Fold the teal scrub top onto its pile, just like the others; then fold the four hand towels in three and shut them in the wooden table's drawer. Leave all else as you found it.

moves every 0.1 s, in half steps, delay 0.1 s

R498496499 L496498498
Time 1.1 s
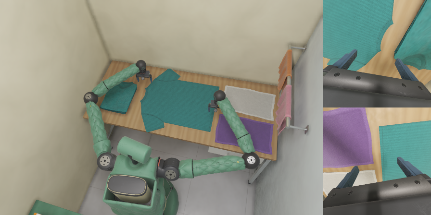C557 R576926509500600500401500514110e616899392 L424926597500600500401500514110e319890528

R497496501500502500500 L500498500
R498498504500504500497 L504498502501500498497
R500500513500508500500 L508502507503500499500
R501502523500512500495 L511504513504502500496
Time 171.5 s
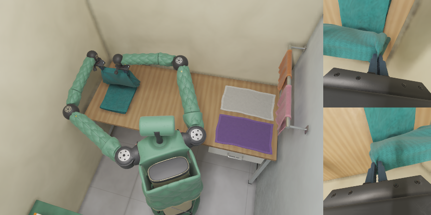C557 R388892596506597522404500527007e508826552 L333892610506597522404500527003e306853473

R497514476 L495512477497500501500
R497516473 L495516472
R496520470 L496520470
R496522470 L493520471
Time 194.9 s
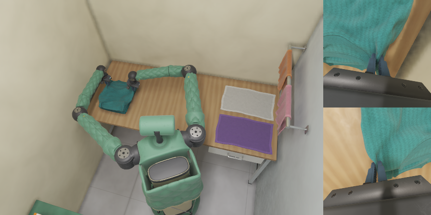C557 R393944589485599504405485527006e524861561 L329944608500600501404500527009e312874482

R499458490499500490500 L501456489
R499460490498500492500 L500462487
R499468490497500494500 L500466488
R499478493498500495500 L501476494
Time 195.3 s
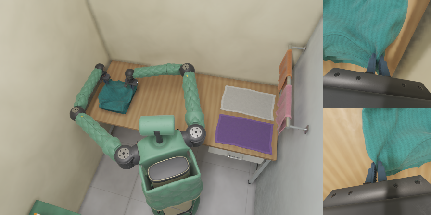C557 R393938587491600502404490527006e520856560 L329937606500600501404500527009e310870480

L504486497
R503494499
hold
hold
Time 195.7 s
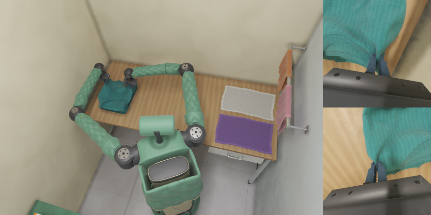C557 R392936587492600502404491527006e519855560 L329936606500600501404500527009e310870480

hold
hold
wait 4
L502504501
L503514504
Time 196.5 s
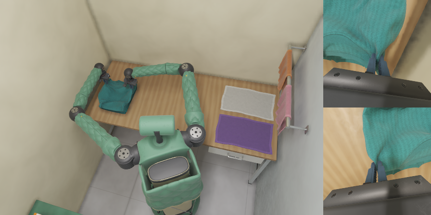C557 R392936587492600502404491527006e519855560 L329936606500600501404500527009e310870480

L503528506
L504534509
L504538509
L506540510e535528535
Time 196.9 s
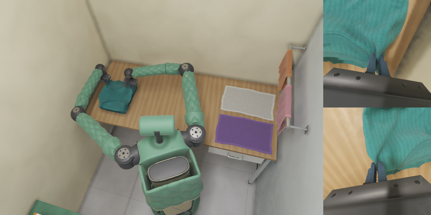C557 R392936587492600502404491527006e519855560 L329943608500600500404500527009e312874482

L506538510e535526535
Re487510500 L506534510
L503530506
L502518505500500500516
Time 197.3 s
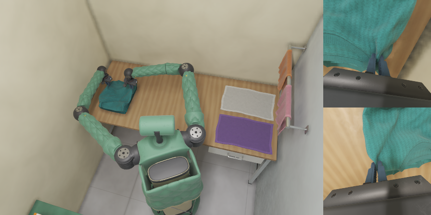C557 R392936587492600502404491527006e519854560 L330952611500600500404500527009e315877485

hold
L503498499500500500528
L503490499
L504488497502500501510
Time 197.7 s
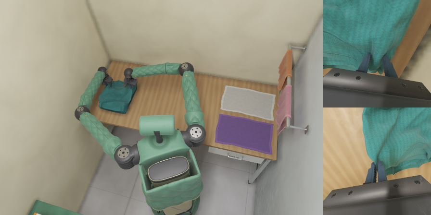C557 R392936587492600502404491527006e519854560 L330954611500600500404500527045e316878485

L504486497
L501486498
L503486499
L504486497
